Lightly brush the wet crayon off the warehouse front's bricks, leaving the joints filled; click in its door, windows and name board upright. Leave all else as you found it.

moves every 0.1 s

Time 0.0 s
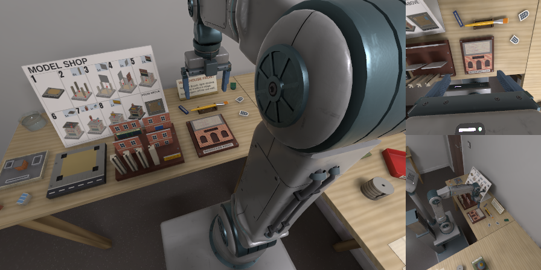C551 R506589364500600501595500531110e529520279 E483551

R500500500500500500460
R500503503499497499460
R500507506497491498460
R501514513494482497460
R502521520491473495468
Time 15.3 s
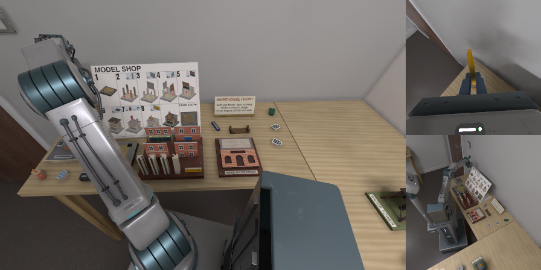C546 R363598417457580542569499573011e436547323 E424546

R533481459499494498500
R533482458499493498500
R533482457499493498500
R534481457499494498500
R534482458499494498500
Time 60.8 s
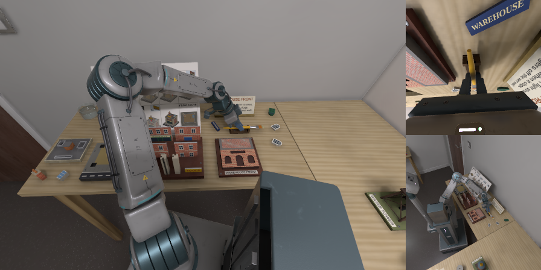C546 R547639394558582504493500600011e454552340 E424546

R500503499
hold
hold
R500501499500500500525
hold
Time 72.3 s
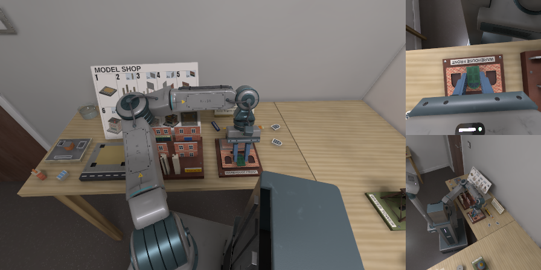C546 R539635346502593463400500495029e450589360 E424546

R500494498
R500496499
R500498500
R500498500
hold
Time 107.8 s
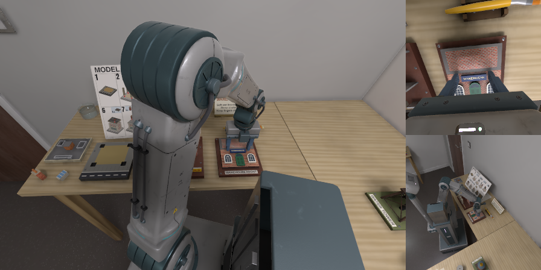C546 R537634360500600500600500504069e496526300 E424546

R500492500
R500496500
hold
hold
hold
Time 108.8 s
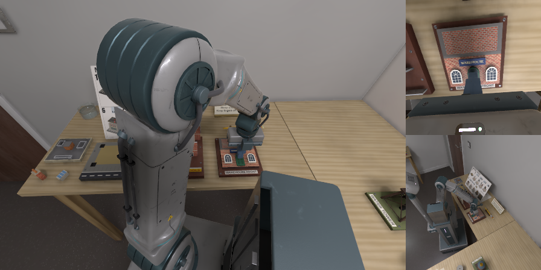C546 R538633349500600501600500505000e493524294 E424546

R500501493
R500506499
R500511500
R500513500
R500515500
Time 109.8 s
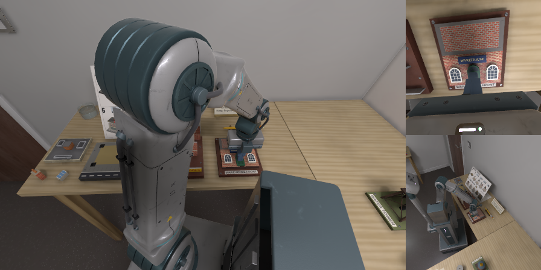C546 R537634348500600500600500505000e493524293 E424546

R472491502
R472498502
R481505502
R491509501
R497511500
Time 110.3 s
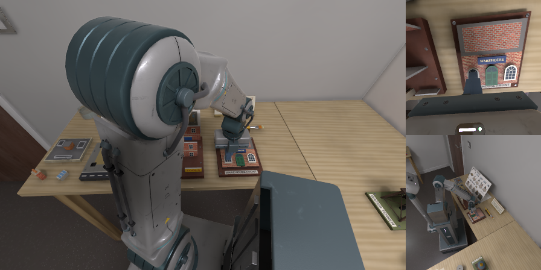C546 R527635349500600500600500505000e489523290 E424546

R500512500
R500516500
R500517500
R500515500
R500506500
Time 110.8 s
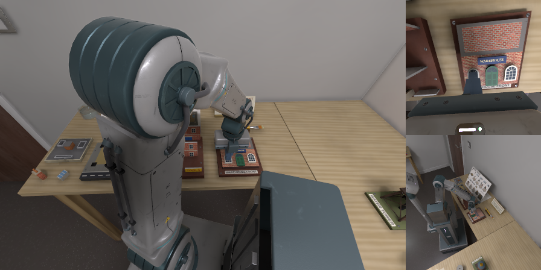C546 R527635349500600501600500505000e490523291 E424546

R503496500
R519491500
R537490501
R544494502
R541498502
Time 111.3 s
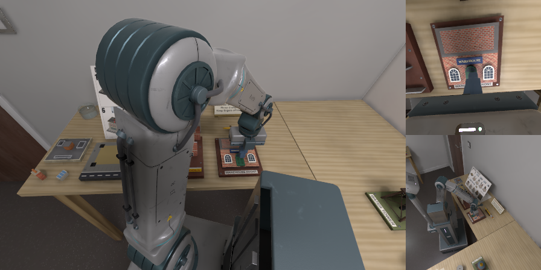C546 R541632349500600500600500505000e493524293 E424546

R530502501e517504511
R520507500
R510510500
R503511501
R500512500
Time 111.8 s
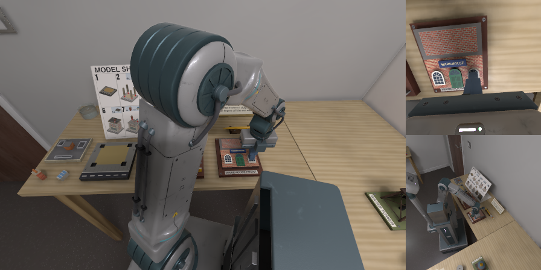C546 R549635350500600500600500505000e499526298 E424546

R500514500
R500516500
R500514500
R500504500
R498495502
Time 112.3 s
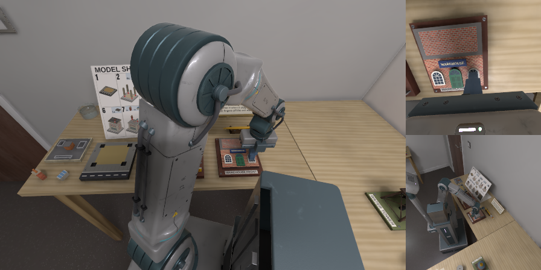C546 R549635350500600500600500505000e499526298 E424546

R485490511
R471490520
R471499521
R480506515
R490509508
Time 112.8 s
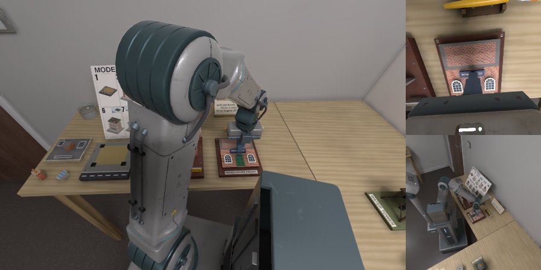C546 R538634358500600500600500505000e495526299 E424546

R496511502
R500512500
R500514500
R500515500
R500514500
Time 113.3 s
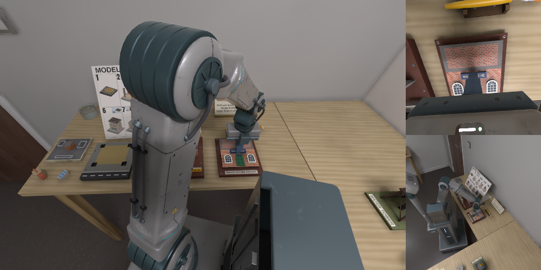C546 R538635359500600501600500505000e496526301 E424546

R500505500
R500496500
R500494500
R500495499
hold
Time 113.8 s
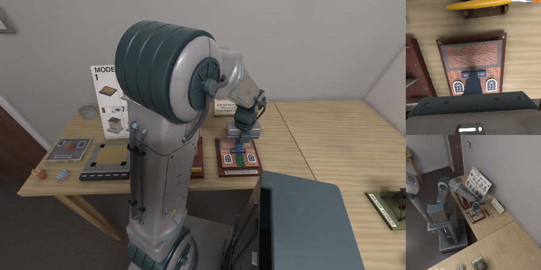C546 R537634358500600500600500505000e495526299 E424546

hold
R500495500500500500540
R500489499500500500540
R500480496500500500540
R501473492500500500540
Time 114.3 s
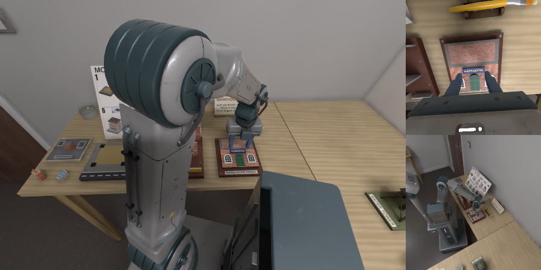C546 R538628357500600500600500505068e494525296 E424546

R501469489500500500537
R500469487
R500475489
R500484493
R501492497
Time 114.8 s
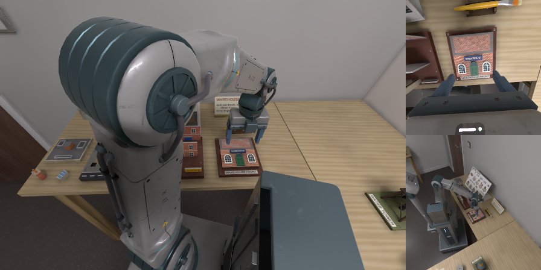C546 R538615352500600500600500505090e489522287 E424546

hold
hold
hold
hold
hold
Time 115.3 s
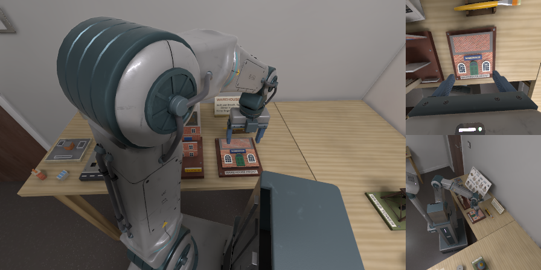C546 R538615352500600500600500505090e489522287 E424546

hold
hold
hold
hold
hold
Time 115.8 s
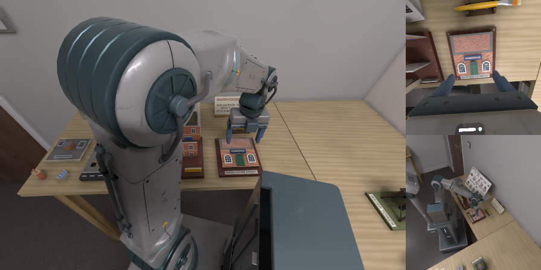C546 R538615352500600500600500505090e489522287 E424546

hold
hold
hold
hold
hold
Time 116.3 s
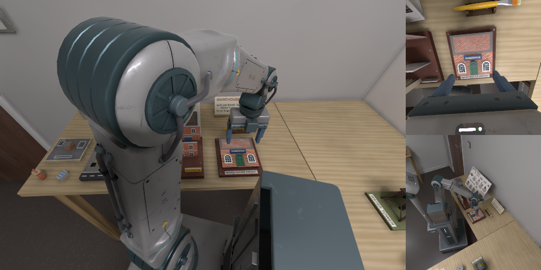C546 R538615352500600500600500505090e489522287 E424546

done
